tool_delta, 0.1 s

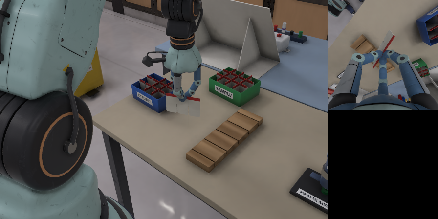R 23 490 722, 0 100 1, 39 -1 92, 0, tips 0 -11 145, 6 2 147, -5 2 147. Camera 644, -4 60 80, 100 6 0

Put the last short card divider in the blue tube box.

R530526500499501482502t500510495i483492489m516492489
